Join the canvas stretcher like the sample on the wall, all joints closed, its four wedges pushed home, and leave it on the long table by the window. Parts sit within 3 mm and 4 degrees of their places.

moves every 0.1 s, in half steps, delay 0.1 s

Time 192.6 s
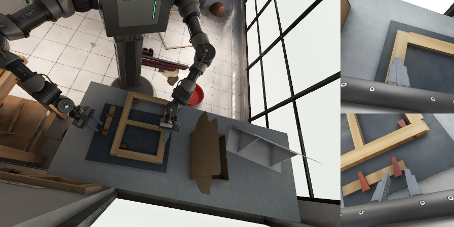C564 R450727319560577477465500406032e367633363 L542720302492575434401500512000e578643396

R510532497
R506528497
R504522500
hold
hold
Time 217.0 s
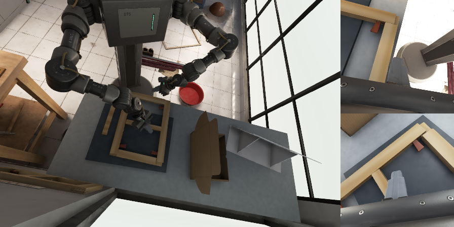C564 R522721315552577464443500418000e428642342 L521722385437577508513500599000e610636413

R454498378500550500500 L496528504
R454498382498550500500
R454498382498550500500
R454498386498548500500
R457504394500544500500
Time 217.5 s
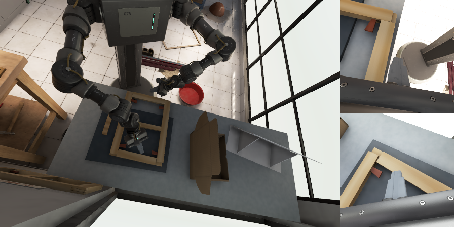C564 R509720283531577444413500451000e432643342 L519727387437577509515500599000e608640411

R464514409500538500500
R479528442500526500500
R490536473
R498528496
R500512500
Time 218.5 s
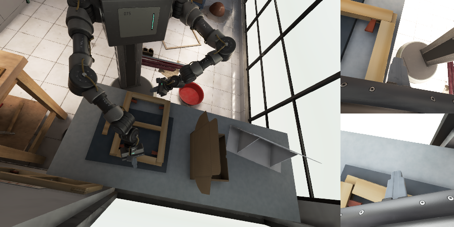C564 R503727267518577438404500472000e443650344 L519726387437577509515500599000e608640411

R503534506500498500500 L488534497500498500500
R503544510500496502500 L486542495502496500500
R503536510 L489536489
R504522520500498500500 L491524483
R506506527 L492510477
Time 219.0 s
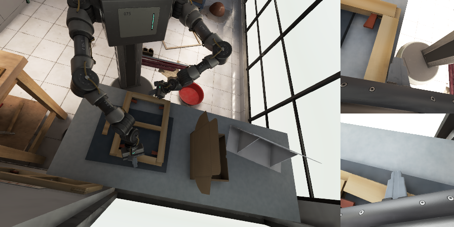C564 R503734269519577439405499470000e444655344 L516734386436577509513499599000e605645410

R504498524 L494500477
R502498522 L496498478
R502500518 L500500482
R503502514 L499500486
L499500492
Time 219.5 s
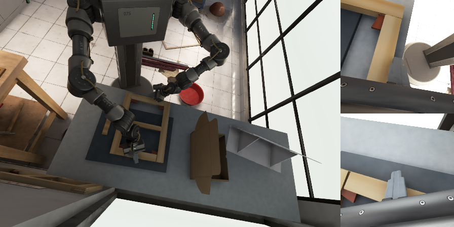C564 R504734274519577439405500470000e441654344 L515734381436577509513499599000e602646407

R501502506
L499500494498498500500
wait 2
R498482504 L500476496
R496464504502500500540 L505452494498494500540
R499448506502502500540 L516444473500480498540
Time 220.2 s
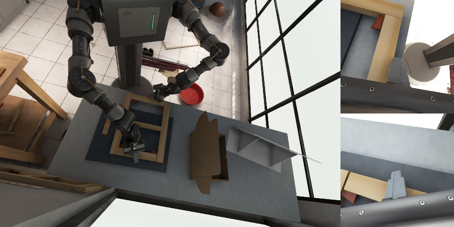C564 R504734274519576438404500471000e440654344 L515734381436577509514499599000e602646407

R507448515504504500540 L532458453502464496540
R528458529506506501540 L546474428504450496540e526484520
R541474540508506503540e540476505 L554482412504442496540e521486518
R543484538508504503540 L560488407505438494540e517490514
R530488529506504501538 L562490407505438494533
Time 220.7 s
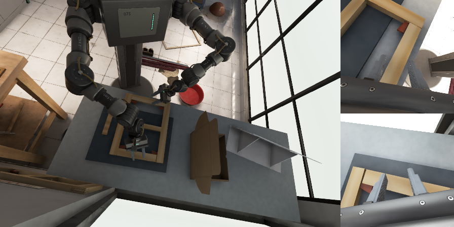C564 R508723279517579441404501473052e443647343 L523724368438578491483497598055e608640411

R515494517 L564492409505438492500
R503498508502502500500 L562492413505440494500
L552494428505450494500
L539496449502466496500
L521498472500482498500
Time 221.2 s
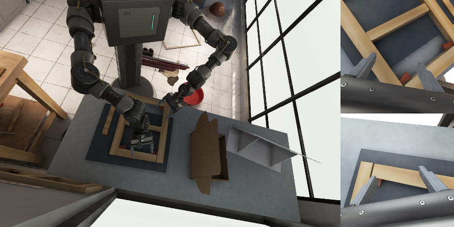C564 R512722283515581443403501476090e447645344 L538722347452582468438495578088e609639412

R500500500 L507498489500492498500
hold
R500500500
L500500502
B500500495
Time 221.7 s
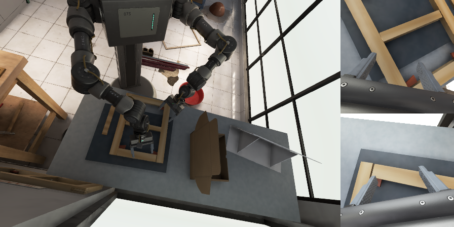C564 R512722283515581443403501476090e447645344 L540722343456583464431495573088e608639412

B500500482
R496500500 L498500500 B500500463
B500500447
R490500497 L492500497 B500500438
R494500499 B500500440
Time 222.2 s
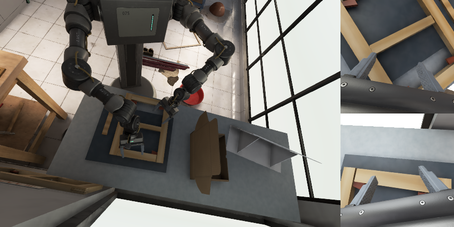C564 R494722281509581441401500485090e435645348 L528722338453582468439495579088e601639400

B500500450
B500500467
R508498503 B500500485
R508500501 L506500501
L506500501
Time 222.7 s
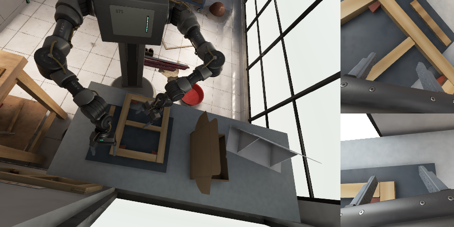C564 R462722281501581441400501500090e415645357 L505722333449583476452496587088e587639382

hold
hold
hold
hold
hold
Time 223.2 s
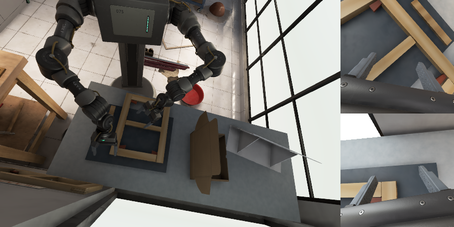C564 R463722281501581441400501500090e416646356 L506722333449583476451495587088e588639383

R519500516504502500500 L514502477500486498500
R535502531508506501500 L528502452502470496500
R558504549512508499500 L544504428502454496500
R567504558514510499500 L553504416503448494500
R569506562514510499500 L558506411505444494500
